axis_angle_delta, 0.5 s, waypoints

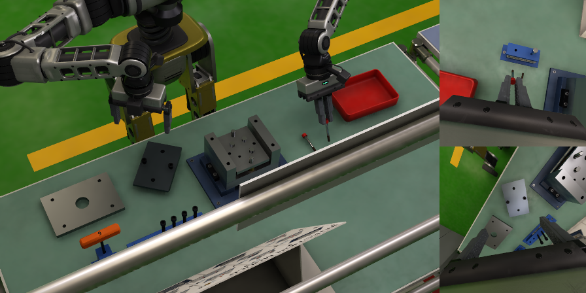R 378 -270 1141, 0 0 -100, 72 69 0, 110. L 530 175 1020, 46 -5 -88, -11 -99 0, 11. Base. Camera 1295 -699 2374, -49 35 -80, 56 83 2

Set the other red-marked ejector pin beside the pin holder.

right position: 0.0 0.0 0.0
left position: -0.5 0.1 -2.7; rotation: 0.48 0.83 0.30 0.1; gripper: 0.0
